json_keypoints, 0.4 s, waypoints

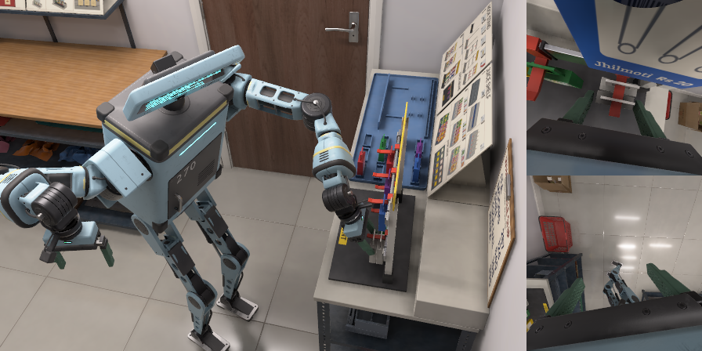R 220 -508 435, 0 -1 -100, -82 -57 1, 110. L 665 130 107, 47 18 -86, 35 -94 0, 70. Base. Camera 1097 -832 1448, -47 54 -70, 81 58 -10
{"right": {"points": [220.3, -506.9, 554.5, 273.2, -470.7, 434.0, 166.6, -545.1, 435.0]}, "left": {"points": [608.0, 108.5, 210.1, 680.4, 87.8, 106.3, 648.7, 172.4, 106.7]}, "base": [0.0, 0.0, 0.000]}

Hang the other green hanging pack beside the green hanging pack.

{"right": {"points": [220.2, -506.0, 554.4, 272.6, -470.0, 433.7, 166.6, -545.2, 435.2]}, "left": {"points": [598.4, 104.7, 220.0, 670.7, 83.5, 116.3, 639.8, 168.4, 116.7]}, "base": [-0.3, -0.2, 0.000]}
